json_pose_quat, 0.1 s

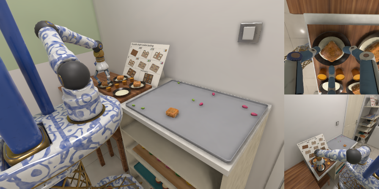R 359 404 61, 0 1 -100, 88 -48 0, 69, tips 0 -42 146, 37 21 146, -37 21 146. Base. Camera -91 -594 460, 55 70 -46, 75 -65 -11
{"arm": {"position": [0.359, 0.404, 0.061], "rotation": [0.003, -0.860, -0.510, -0.001], "gripper": 0.069, "thumb": [0.000, -0.042, 0.146], "index": [0.037, 0.021, 0.146], "middle": [-0.037, 0.021, 0.146]}, "base": [0.000, 0.000, 0.000]}

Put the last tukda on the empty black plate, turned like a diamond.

{"arm": {"position": [0.361, 0.370, 0.085], "rotation": [0.002, -0.866, -0.500, -0.001], "thumb": [0.000, -0.043, 0.146], "middle": [-0.037, 0.022, 0.146]}}
